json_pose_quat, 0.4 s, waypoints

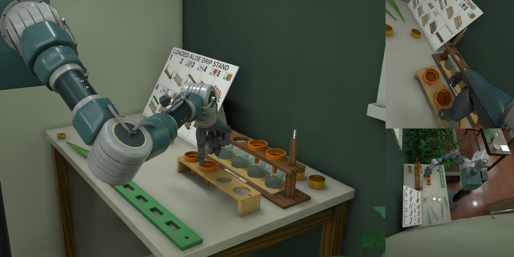R 476 -186 89, 0 0 -100, 81 59 0, 65, tips 15 7 124, 24 86 125, 6 87 126, -10 40 66, -21 39 60. Base. Camera -91 -1174 595, 43 83 -35, 89 -46 1
{"arm": {"position": [0.476, -0.186, 0.089], "rotation": [0.000, -0.453, -0.892, 0.001], "gripper": 0.065, "thumb": [0.015, 0.007, 0.124], "index": [0.024, 0.086, 0.125], "middle": [0.006, 0.087, 0.126], "ring": [-0.010, 0.040, 0.066], "little": [-0.021, 0.039, 0.060]}, "base": [0.000, 0.000, 0.000]}

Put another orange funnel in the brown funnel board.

{"arm": {"position": [0.478, -0.184, 0.066], "gripper": 0.052, "thumb": [0.015, 0.013, 0.124], "index": [0.024, 0.079, 0.125], "middle": [0.006, 0.079, 0.126], "ring": [-0.010, 0.040, 0.065]}}
